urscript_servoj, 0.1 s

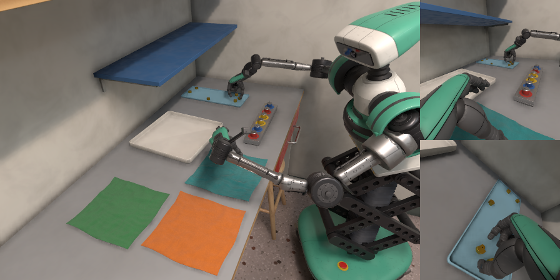R joints 21 71 2 96 55 -67 29, 550 -524 41, 0 0 -100, 93 -38 0, 27, tips 15 16 125, 15 73 126, 6 44 74, -10 40 66, -21 39 60. L joints 65 17 -23 68 96 -88 -27, 581 34 115, -40 -54 -74, -45 82 -35, 96, tips 15 12 123, 21 -106 124, 4 -106 125, -12 -107 122, -28 -104 102. Torso joints 151. Base. Camera 606 964 760, 5 -83 -56, -100 -3 -5
servoj([0.3680, 1.2453, 0.0262, 1.6668, 0.9597, -1.1663, 0.5076]) # right
rq_move(183) # right
set_thumb([0.015, 0.016, 0.125]) # right
set_index([0.015, 0.073, 0.126]) # right
set_middle([0.006, 0.044, 0.074]) # right
set_ring([-0.010, 0.040, 0.066]) # right
set_little([-0.021, 0.039, 0.060]) # right
servoj([1.1317, 0.2972, -0.4088, 1.1941, 1.6690, -1.5278, -0.4751]) # left
rq_move(0) # left
set_thumb([0.015, 0.012, 0.123]) # left
set_index([0.021, -0.106, 0.124]) # left
set_middle([0.004, -0.106, 0.125]) # left
set_ring([-0.012, -0.107, 0.122]) # left
set_little([-0.028, -0.104, 0.102]) # left
set_torso([0.151])
set_base([0.000, 0.000, 0.0000])

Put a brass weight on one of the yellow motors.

servoj([0.3620, 1.2401, 0.0240, 1.6647, 0.9526, -1.1569, 0.5086]) # right
rq_move(195) # right
set_thumb([0.015, 0.020, 0.125]) # right
set_index([0.015, 0.071, 0.126]) # right
set_middle([0.006, 0.044, 0.075]) # right
set_base([0.000, 0.000, 0.0001])
